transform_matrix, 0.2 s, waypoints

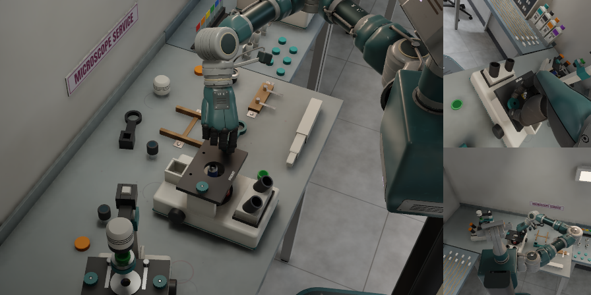R 417 -102 153, -1 1 -100, -21 98 1, 8, tips 12 30 125, 21 62 126, 7 45 69, -10 42 62, -21 40 56. Base. Camera 385 862 1186, 3 -68 -73, -99 -9 5
matrix: -0.978 -0.209 -0.011 0.417 -0.209 0.978 0.012 -0.102 0.008 0.014 -1.000 0.153; gripper: 0.008; thumb: 0.012 0.030 0.125; index: 0.021 0.062 0.126; middle: 0.007 0.045 0.069; ring: -0.010 0.042 0.062; little: -0.021 0.040 0.056
base: 0.000 0.000 0.000

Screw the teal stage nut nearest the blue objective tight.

matrix: -0.978 -0.209 -0.012 0.417 -0.209 0.978 0.011 -0.103 0.009 0.013 -1.000 0.152; gripper: 0.000; thumb: 0.022 0.050 0.118; index: 0.019 0.043 0.119; little: -0.021 0.040 0.055
